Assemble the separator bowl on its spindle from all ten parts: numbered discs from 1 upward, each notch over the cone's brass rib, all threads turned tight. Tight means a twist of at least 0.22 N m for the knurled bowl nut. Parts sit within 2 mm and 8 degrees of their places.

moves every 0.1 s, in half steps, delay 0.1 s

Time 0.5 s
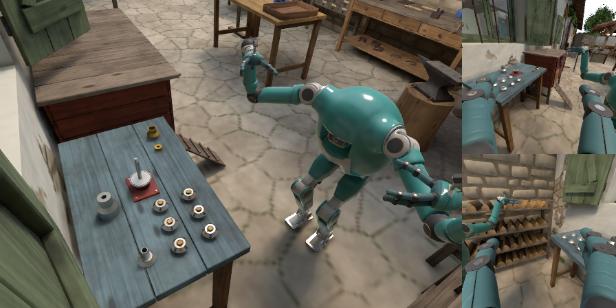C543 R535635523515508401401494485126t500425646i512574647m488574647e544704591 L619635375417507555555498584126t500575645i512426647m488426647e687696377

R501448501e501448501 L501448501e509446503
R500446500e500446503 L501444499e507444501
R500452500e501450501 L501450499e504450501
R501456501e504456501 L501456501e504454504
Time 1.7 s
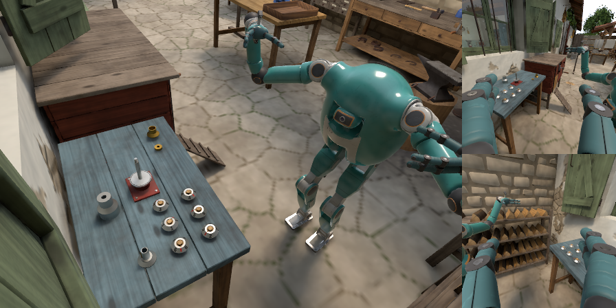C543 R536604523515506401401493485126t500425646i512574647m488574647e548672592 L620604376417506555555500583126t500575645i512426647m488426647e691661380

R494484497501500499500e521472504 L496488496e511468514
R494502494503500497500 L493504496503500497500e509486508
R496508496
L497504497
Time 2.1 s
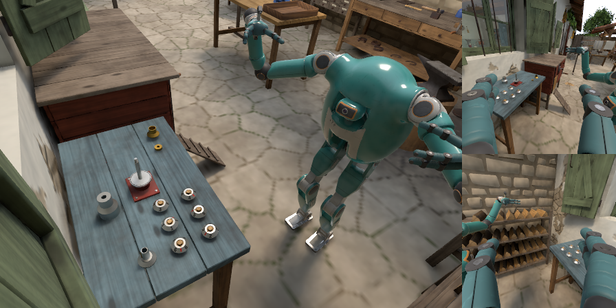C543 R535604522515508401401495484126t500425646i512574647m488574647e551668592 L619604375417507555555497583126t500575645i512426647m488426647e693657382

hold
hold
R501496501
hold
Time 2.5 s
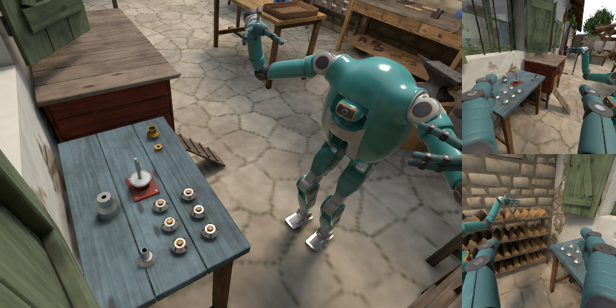C543 R535603522515508401401494484126t500425646i512574647m488574647e551669592 L619603375417507555555498583126t500575645i512426647m488426647e693657382

hold
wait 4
B504499500
B512499499
B521498498
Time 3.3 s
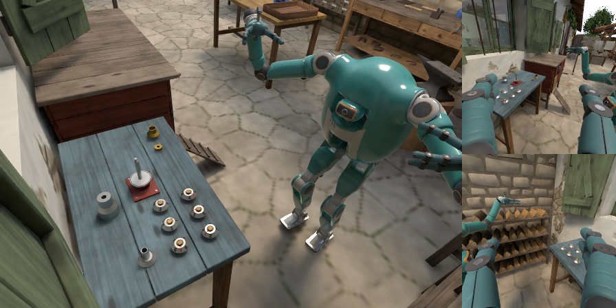C543 R535603522515507401401494485126t500425646i512574647m488574647e550669592 L619603375417506555555498583126t500575645i512426647m488426647e693657382

B529496497
B537495496
B544494496
B550493495
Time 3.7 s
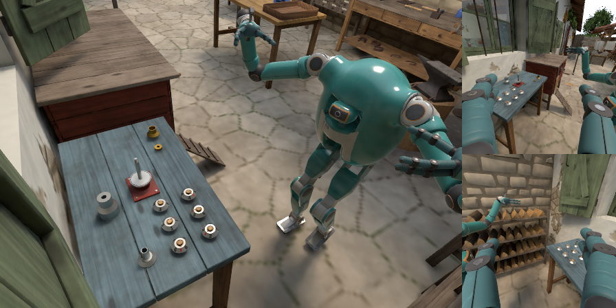C543 R523603517514507401401494486126t500425646i512574647m488574647e537669585 L605603369417507556556498583126t500575645i512426647m488426647e676657373

B556493494
B561492494
B565491494
B568491493
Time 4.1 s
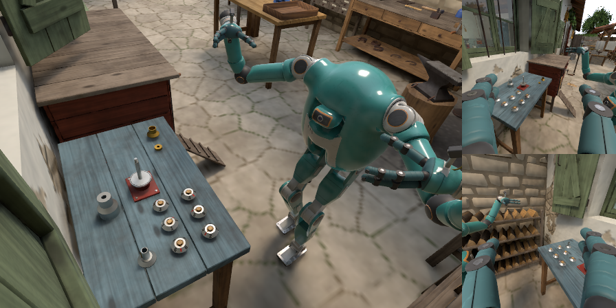C543 R501603507512508401401494487126t500425646i512574647m488574647e515668576 L580603358418507557557498582126t500575645i512426647m488426647e651657361

B570491493
L500500500 B571491493
B570491493
B568491493
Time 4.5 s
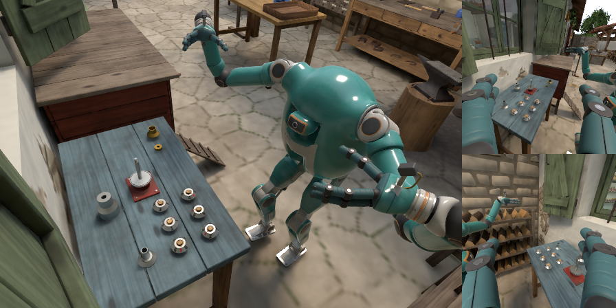C543 R473603496510508401401494489126t500425646i512574647m488574647e489668564 L549603345420507559559498581126t500575645i512426647m488426647e620657347

B566491494
B564491494
B559492494
B554493495
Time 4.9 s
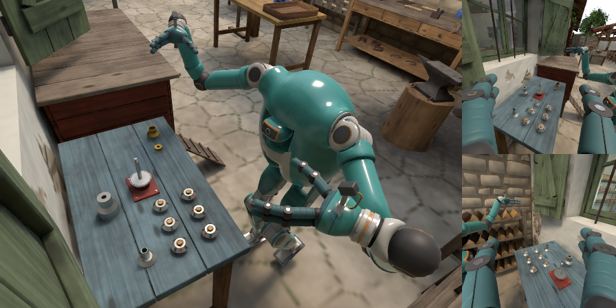C543 R447603487508508401401494491126t500425646i512574647m488574647e465668555 L521603334421507561561498580126t500575645i512426647m488426647e593657335

B547494496
B541495496
B533496496
B526496497
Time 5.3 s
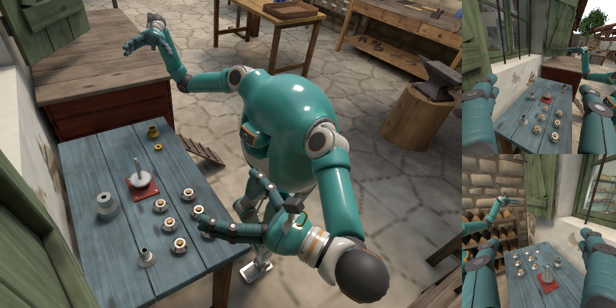C543 R431603481507508401400494492126t500425646i512574647m488574647e452668550 L503603327421507562561498579126t500575645i512426647m488426647e578657329

B517497498
B509499499
hold
hold
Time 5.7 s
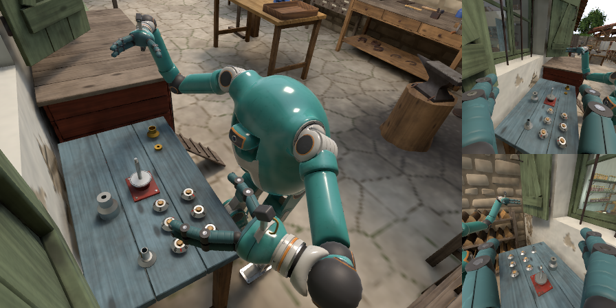C543 R423603479507508401400494493126t500425646i512574647m488574647e445668547 L494603325422507562562497578126t500575645i512426647m488426647e569657325

hold
hold
hold
hold
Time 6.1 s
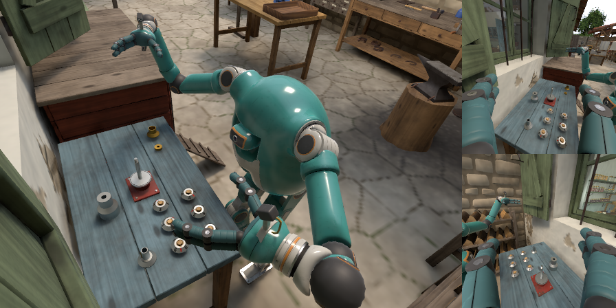C543 R424603479507507400400494493126t500425646i512574647m488574647e446668547 L495603325422507562562498578126t500575645i512426647m488426647e569657325

hold
R501500490500500497500t500505500i500495500m500495500
R503500477501500493500t500512500i500488500m500488500
R507500456504502487500t500511500i500489500m500489500
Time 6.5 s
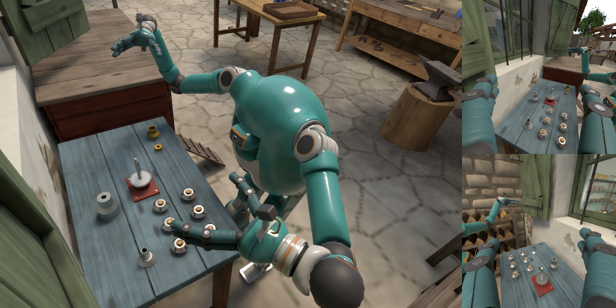C543 R424603477507508401400496493125t500428646i512570647m488570647e445668547 L495603325422507562562498578126t500575645i512426647m488426647e569657325

R512498436507504482500t500509499i500490499m500490499
R516502415511506480500t500507499i500490499m500490499
R517508399514508480500t500506500i500489500m500489500
R519524392517510480500t500506500i500488500m500488500
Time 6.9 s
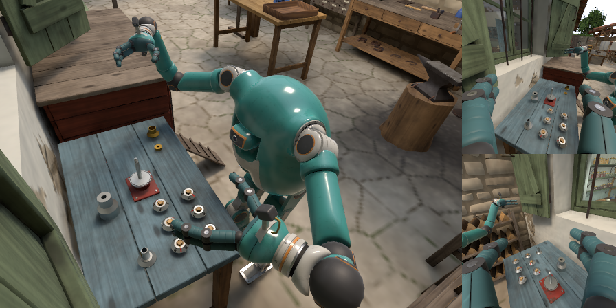C543 R427604462505514401400509497097t500441645i512555646m488555646e443664546 L495603325422507562562498578126t500575645i512426647m488426647e569657325

R519542392520510480500t500507500i500487500m500487500
R519564392521512481500t500508500i500488500m500488500e480468478
R519580389524514484500t500508500i500488500m500488500e476474468
R520590388524516484500t500509500i500488500m500488500e473476454
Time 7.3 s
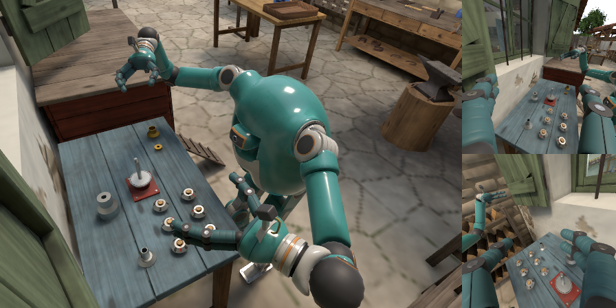C543 R431617436498531405403524509071t500451646i512539647m488539647e438655541 L495603325422507562562498578126t500575645i512426647m488426647e569657325

R519594389525518486500t500509500i500488500m500488500e468480435
R520596391527520487500t500509500i500489500m500489500e467488411
R519598389528524488500t500511500i500495500m500495500e468496390
R520594388528526488500t500512500i500496500m500496500e475500372
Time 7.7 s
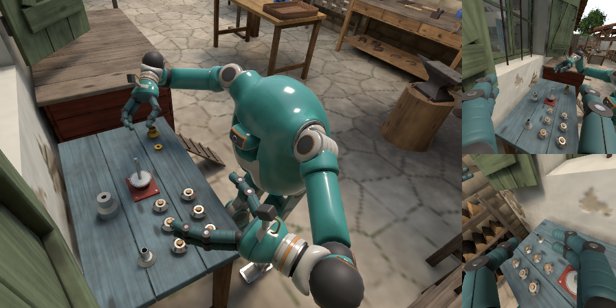C543 R435638413489549414409529529047t500462646i512526647m488526647e431652523 L495603325422507562562498578126t500575645i512426647m488426647e569657325

R519596387528526491500t500512500e486504360
R520596385530528493500t500501500i500496500m500496500e498504353
R521598387530530495500t500504499i500495499m500495499e514504349
R521598387530532498500t500502500i500499500m500499500e529502347
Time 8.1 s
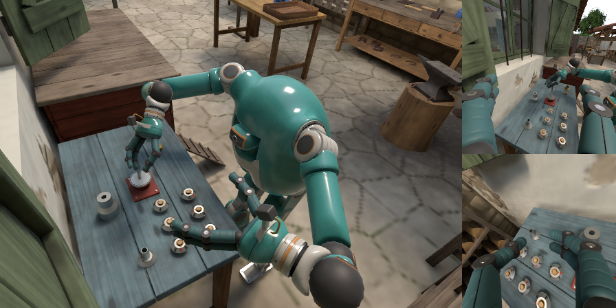C543 R438657392478565427417527549036t500470646i512524647m488524647e429653501 L494603325422507562562498578126t500575645i512426647m488426647e569657325

R520598385531532500500t500506499i500499499m500499499e544502347
R523598385530534501500t500502500i500503500m500503500
R523598388530534504500
R520584402524532507500i500502501m500502501
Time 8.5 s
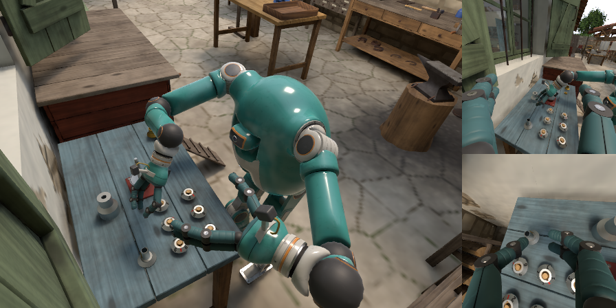C543 R442678369463579450432513572032t500474645i512523646m488523646e438653469 L494603325422507562562498578126t500575645i512426647m488426647e569657325

R516570421520530505500
R512550448513522504500
R510530467506514503500
R504516484
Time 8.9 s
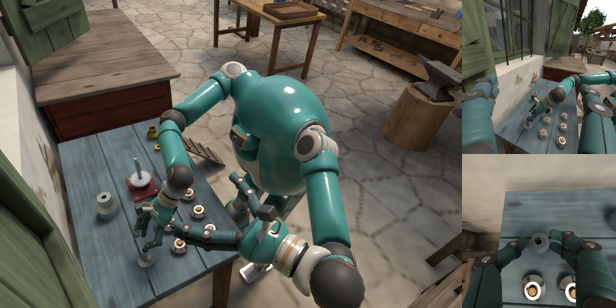C543 R445691354452582469446501584033t500474645i512525647m488525647e455651446 L495603324422507562562498578126t500575645i512426647m488426647e569657325

hold
R500502500500500500500
R500500500
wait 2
R500506500
R500514500
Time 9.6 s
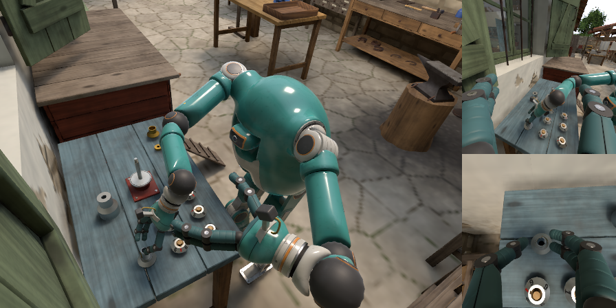C543 R445692353451582470448500585033t500474645i512525647m488525647e458651444 L495603325422507562562498578126t500575645i512426647m488426647e569657325

R499526501
R497536500
R497542500
R500540500t500503501i500495500m500495500
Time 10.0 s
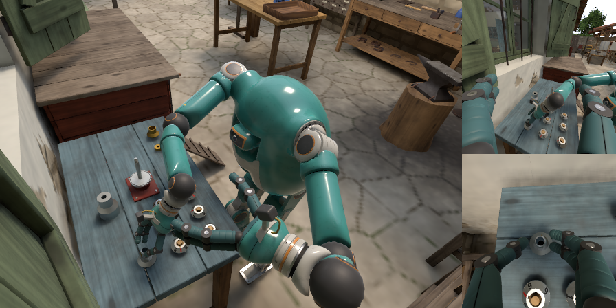C543 R444697353451582470448500585033t500474645i512525647m488525647e459653444 L495603325422507562562498578126t500575645i512426647m488426647e569657325

R500530500t500504500
R500518500t500505500i500494500m500494500
R500510500t500505500i500494500m500494500
R499504501503500500500t500505500i500494500m500494500
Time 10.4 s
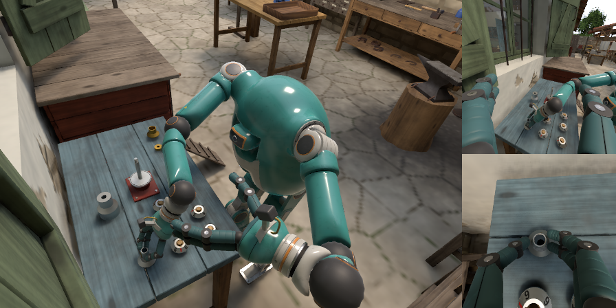C543 R444703353451582469448500585025t500478645i512520647m488520647e459656444 L495603325422507562562498578126t500575645i512426647m488426647e569657325

Rt500505500i500494500m500494500
R500498500500500500500t500501500i500494500m500494500
Rt500502499i500498499m500498499
Rt500506498i500496498m500497498
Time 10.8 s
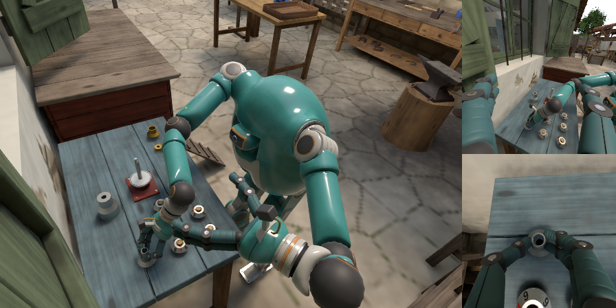C543 R444704353451582470448500585017t500481646i512515648m488515647e460656444 L495603325422507562562498578126t500575645i512426647m488426647e569657325

Rt500510496i500495497m500495497
R500490500t500510496i500494497
R499478501i500493498m500494498
R496456507500498500500t500509497i500493498m500493498
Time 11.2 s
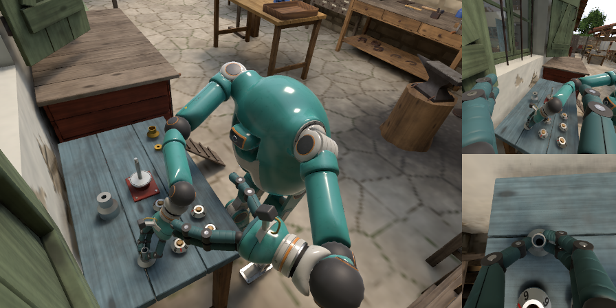C543 R444703353451582470448500585015t500482645i512515647m488514646e460656444 L495603325422507562562498578126t500575645i512426647m488426647e569657325

R493436518500494500500e473480519
R483416540500488500500e451478539
R472404563500482500500
R463398584500478500500
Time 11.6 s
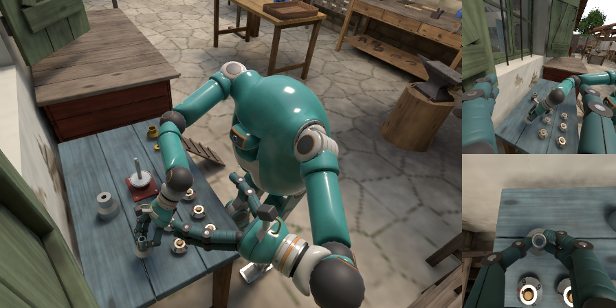C543 R443690357453582468444500583015t500483645i512515647m488514647e453652448 L495603324422506562562498578126t500575645i512426647m488426647e569657325

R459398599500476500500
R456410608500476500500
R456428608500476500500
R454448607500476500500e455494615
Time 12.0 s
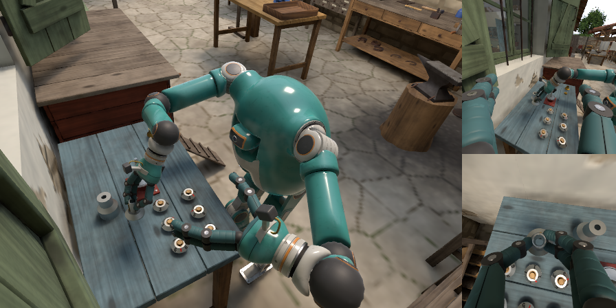C543 R433668380460582459429500570015t500483645i512515647m488514647e434644474 L495603325422506562562498578126t500575645i512426647m488426647e569657325

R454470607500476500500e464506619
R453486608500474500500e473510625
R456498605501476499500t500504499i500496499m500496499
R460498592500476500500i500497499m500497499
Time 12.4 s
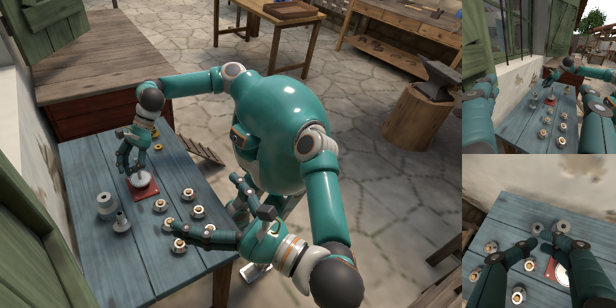C543 R425662400467582452419501558001t500490643i512509645m488508645e429645494 L495603324422507562562498578126t500575645i512426647m488426647e569657325

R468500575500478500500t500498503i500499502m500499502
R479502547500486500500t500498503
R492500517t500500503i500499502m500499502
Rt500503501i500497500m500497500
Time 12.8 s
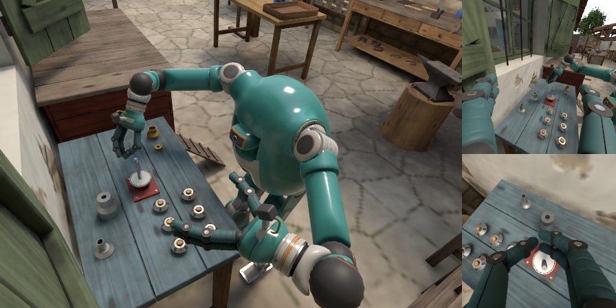C543 R418662416475581448411501545000t500490645i512507647m488507646e428646514 L495603325422507562562498578126t500575645i512426647m488426647e569657325

R500500500500500500500t500499500i500502500m500503500
R499502493t500490500i500512500m500512500
R497500483t500483500i500519500m500519500
R494500460500502500500i500515500m500515500
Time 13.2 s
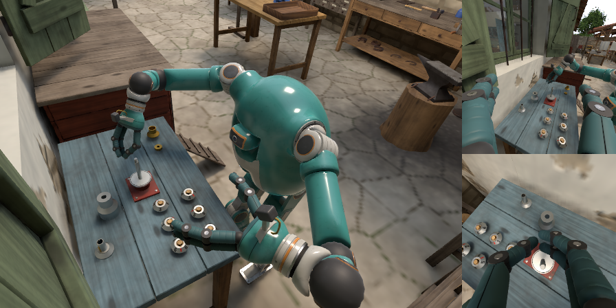C543 R418662416475581448411501545004t500488646i512509647m488509646e428646514 L495603325422507562562498578126t500575645i512426647m488426647e569657325

R491500438500504500500
R488508415
R485520398500504500500
R483540391501506501500
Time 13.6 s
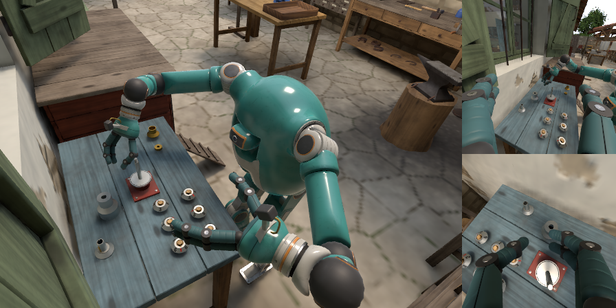C543 R416663403474582448411501546032t500475646i512524647m488524647e428646501 L495603325422507562562498578126t500575645i512426647m488426647e569657325

R483560388
R483578388500504500500
R482592387500504500500
R483590400500504503500
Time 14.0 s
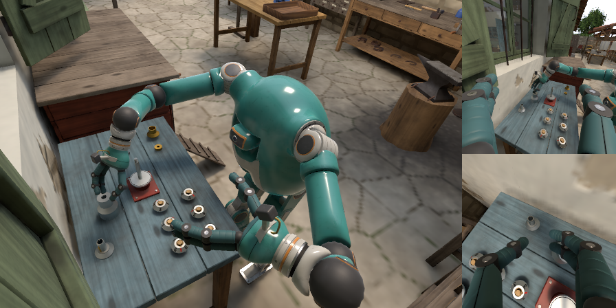C543 R412677377473582451413501550033t500474646i512524647m488524647e435650475 L495603325422507562562498578126t500575645i512426647m488426647e569657325

R488580415499504501500
R491558438499504501500
R493536462
R496518482
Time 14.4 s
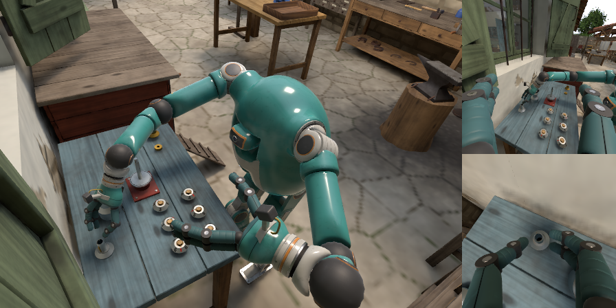C543 R410691361471582451414500552033t500474646i512524647m488524647e442652463 L495603324422507562562498578126t500575645i512426647m488426647e569657325

R499508493
hold
hold
hold
R499506501
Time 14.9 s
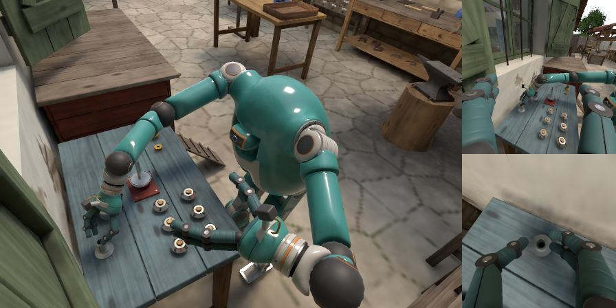C543 R409693359470582451414500552033t500474646i512524647m488524647e443652460 L495603325422507562562498578126t500575645i512426647m488426647e569657325

R499512501
R500524503
R501534501
R501538501
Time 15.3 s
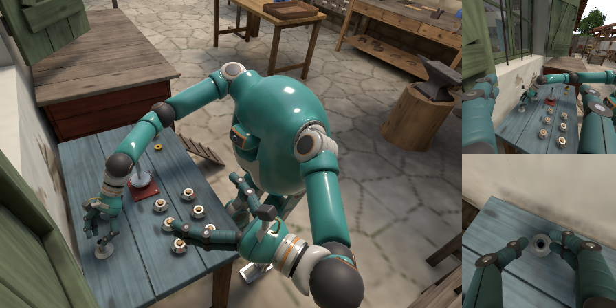C543 R409696359470582451414500552033t500474646i512524647m488524647e443654460 L495603325422507562562498578126t500575645i512426647m488426647e569657325

R500536500t500505500i500496500m500496500
R501528501i500495500m500495500
R501516501t500505500i500495500m500495500
R500506500t500505500i500495500m500495500
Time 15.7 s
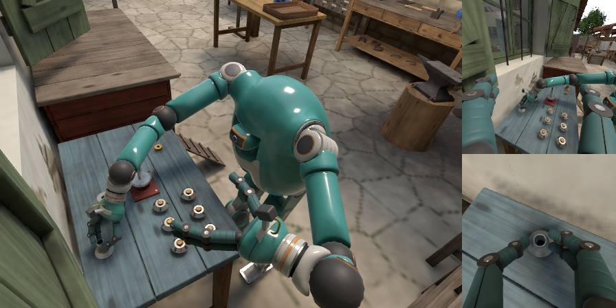C543 R409703360470582451414500552027t500478646i512521647m488522647e444657461 L495603325422507562562498578126t500575645i512426647m488426647e569657325

R500502500500502500500t500505500i500495500m500495500
R500500500t500505500i500495500m500495500
Rt500501500i500498500m500495500
Rt500503499i500498499m500498499
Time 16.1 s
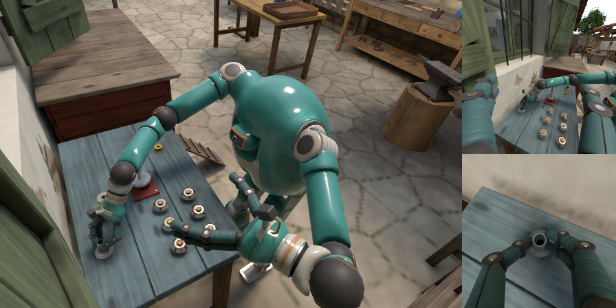C543 R409704360470582451415500552017t500483646i512517647m488517647e444658461 L495603325422507562562498578126t500575645i512426647m488426647e569657325

Rt500507497i500496498m500497498
Rt500510496i500493498m500495498
R500492500m500494498
R500480500i500493498
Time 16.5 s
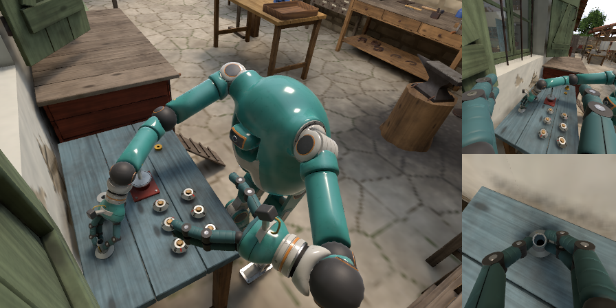C543 R409704360470582451415500552015t500484645i512516647m488516646e444657461 L495603325422507562562498578126t500575645i512426647m488426647e569657325

R500460506e493490507
R502444516499504499500
R502426535500508500500
R503410554500514500500
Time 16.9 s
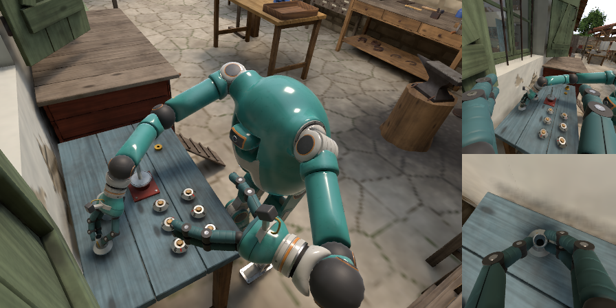C543 R409697361470582451415500553015t500484645i512516647m488516646e443655462 L495603324422506562562498578126t500575645i512426647m488426647e569657325

R506406576500518500500
R508408592499520499500
R508412603499520499500
R507422607500520500500e471478572
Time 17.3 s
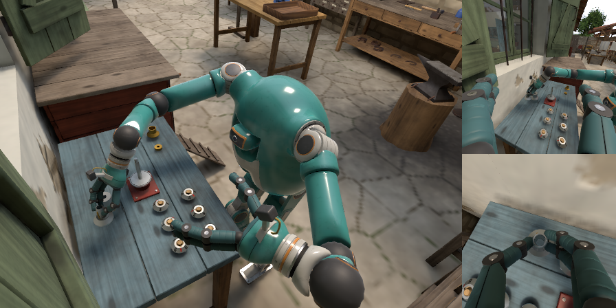C543 R410677376463581455423501563015t500484645i512516647m488516646e435649475 L495603324422506562562498578126t500575645i512426647m488426647e569657325

R508440609501520499500
R508458606500520497500
R507476605499522499500
R508492603500522500500
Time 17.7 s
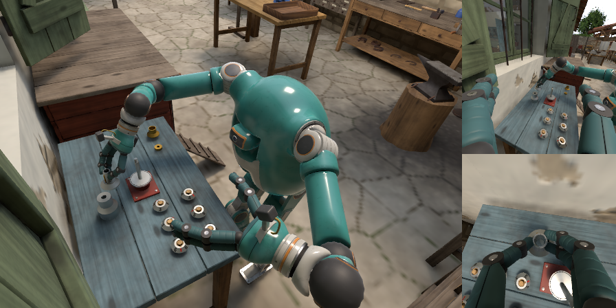C543 R412663399457581460433501574015t500484645i512516647m488516646e429645491 L495603325422506562562498578126t500575645i512426647m488426647e569657325

R508500589501520499500
R505502572501516499500
R503502548501512499500
R502502530500508500500
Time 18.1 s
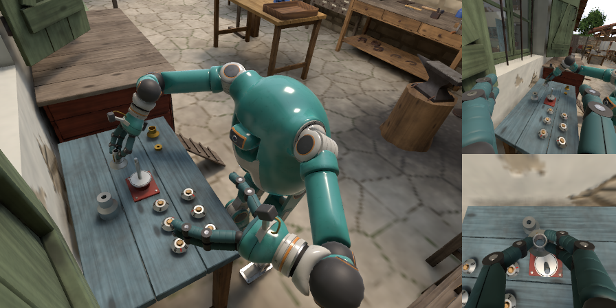C543 R414662418452581466444502583015t500484645i512516647m488516646e428645505 L495603325422506562562498578126t500575645i512426647m488426647e569657325

R502500513500504500500
R500500506
hold
hold
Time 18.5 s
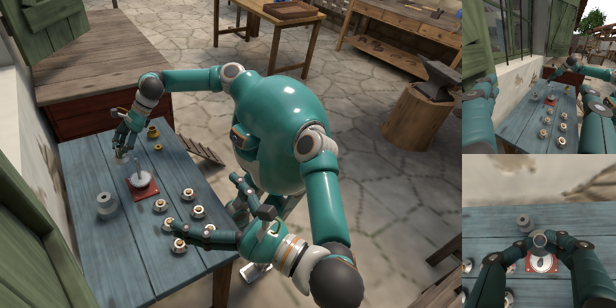C543 R414662422451581467447502585015t500484645i512516647m488516646e428645508 L495603325422507562562498578126t500575645i512426647m488426647e569657325

hold
R507502501501500499500
R516504507e500490503
R531506514504502499500e499478507
R541506518508502497500e497468506
